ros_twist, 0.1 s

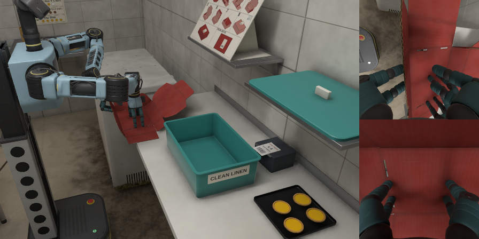R 445 -50 865, 0 0 -100, 0 100 0, 102, tips 18 -59 131, 19 59 131, -19 59 131, -19 -59 131. L 368 64 894, 47 0 -88, 88 0 47, 42, tips 19 29 113, 19 -30 114, -19 -30 114, -19 29 113. Base. Camera 209 -1389 1602, 29 83 -48, 94 -34 -1

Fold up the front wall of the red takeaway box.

right_twist: {linear: {x: 0.000, y: 0.000, z: 0.000}, angular: {x: 0.00, y: 0.00, z: 0.00}}
right_gripper: {position: 0.100}
right_thumb: {thumb_x: 0.000, thumb_y: 0.000, thumb_z: 0.000}
right_index: {index_x: 0.000, index_y: -0.011, index_z: 0.000}
right_middle: {middle_x: 0.000, middle_y: 0.000, middle_z: 0.000}
right_ring: {ring_x: 0.000, ring_y: 0.000, ring_z: 0.000}
left_twist: {linear: {x: 0.104, y: -0.003, z: -0.004}, angular: {x: 0.00, y: 0.00, z: 0.00}}
left_gripper: {position: 0.041}
left_thumb: {thumb_x: 0.000, thumb_y: 0.000, thumb_z: 0.000}
left_index: {index_x: 0.000, index_y: 0.000, index_z: 0.000}
left_middle: {middle_x: 0.000, middle_y: 0.000, middle_z: 0.000}
left_ring: {ring_x: 0.000, ring_y: 0.000, ring_z: 0.000}
cmd_vel: {linear: {x: 0.000, y: 0.000}, angular: {z: 0.00}}
